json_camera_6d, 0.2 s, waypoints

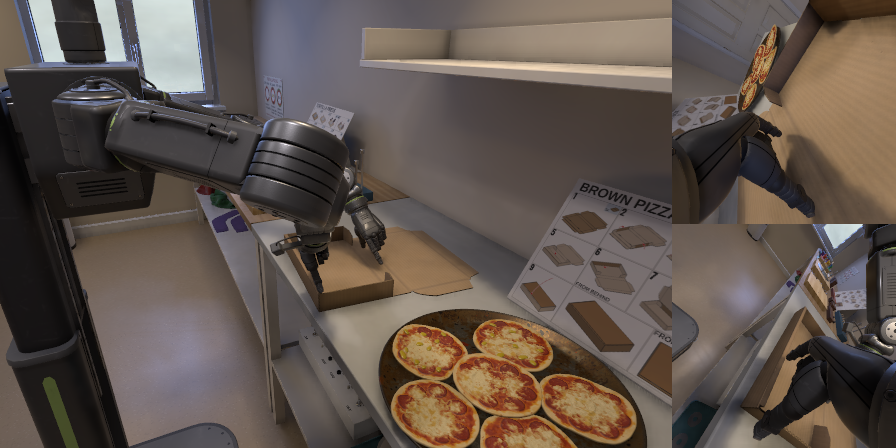R -47 112 863, 18 90 40, -29 -34 89, 60, tips 12 -10 103, 13 89 104, 5 36 62, -9 34 56, -18 33 50. L 93 76 1062, 27 84 48, -39 -36 85, 61, tips 13 11 103, 13 -89 104, 5 -37 62, -8 -34 55, -18 -33 50. Base. Camera 1380, 0 -92 -40
{"right": {"position": [-0.047, 0.112, 0.863], "rotation": [-0.939, 0.282, -0.199, -0.291, -0.339, 0.895], "gripper": 0.060, "thumb": [0.012, -0.010, 0.103], "index": [0.013, 0.089, 0.104], "middle": [0.005, 0.036, 0.062], "ring": [-0.009, 0.034, 0.056], "little": [-0.018, 0.033, 0.050]}, "left": {"position": [0.093, 0.076, 1.062], "rotation": [-0.883, 0.412, -0.226, -0.387, -0.363, 0.848], "gripper": 0.061, "thumb": [0.013, 0.011, 0.103], "index": [0.013, -0.089, 0.104], "middle": [0.005, -0.037, 0.062], "ring": [-0.008, -0.034, 0.055], "little": [-0.018, -0.033, 0.050]}, "base": [0.000, 0.000, 0.000]}

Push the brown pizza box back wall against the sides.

{"right": {"position": [-0.047, 0.115, 0.861], "rotation": [-0.928, 0.310, -0.207, -0.312, -0.343, 0.886], "gripper": 0.042, "thumb": [0.012, 0.003, 0.098], "index": [0.012, 0.073, 0.096], "middle": [0.005, 0.036, 0.062], "ring": [-0.009, 0.034, 0.056], "little": [-0.018, 0.033, 0.050]}, "left": {"position": [0.092, 0.096, 1.059], "rotation": [-0.899, 0.394, -0.189, -0.344, -0.370, 0.863], "gripper": 0.061, "thumb": [0.013, 0.010, 0.103], "index": [0.013, -0.088, 0.104], "middle": [0.005, -0.037, 0.063], "ring": [-0.009, -0.034, 0.055], "little": [-0.018, -0.033, 0.049]}, "base": [0.000, 0.000, 0.000]}
